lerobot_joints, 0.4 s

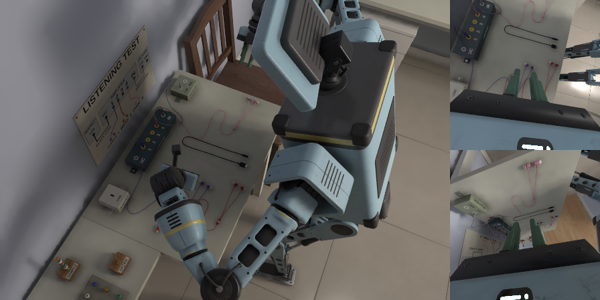R joints 75 75 -56 121 107 -68 134, 399 -258 203, 4 59 -81, -100 8 1, 22. L joints 60 72 -38 123 103 -73 136, 396 252 204, 5 -58 -81, -100 -8 -1, 22. Torso joints 451. Base. Camera 66 785 1400, 18 -48 -86, -92 -40 2
{"right_j1.pos": 74.9, "right_j2.pos": 74.9, "right_j3.pos": -55.7, "right_j4.pos": 121.3, "right_j5.pos": 107.4, "right_j6.pos": -67.9, "right_j7.pos": 133.6, "right_grip.pos": 20, "left_j1.pos": 60.3, "left_j2.pos": 71.7, "left_j3.pos": -38.4, "left_j4.pos": 122.6, "left_j5.pos": 103.1, "left_j6.pos": -72.8, "left_j7.pos": 135.8, "left_grip.pos": 20, "t1.pos": 451.2, "forward.pos": 0.0, "left.pos": 0.0, "turn_left.pos": 0.0}

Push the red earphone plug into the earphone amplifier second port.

{"right_j1.pos": 75.0, "right_j2.pos": 74.7, "right_j3.pos": -55.7, "right_j4.pos": 121.4, "right_j5.pos": 107.3, "right_j6.pos": -68.0, "right_j7.pos": 133.9, "right_grip.pos": 20, "left_j1.pos": 60.2, "left_j2.pos": 71.7, "left_j3.pos": -38.4, "left_j4.pos": 122.1, "left_j5.pos": 103.7, "left_j6.pos": -73.0, "left_j7.pos": 135.4, "left_grip.pos": 20, "t1.pos": 451.2, "forward.pos": 12.3, "left.pos": 46.7, "turn_left.pos": 4.9}
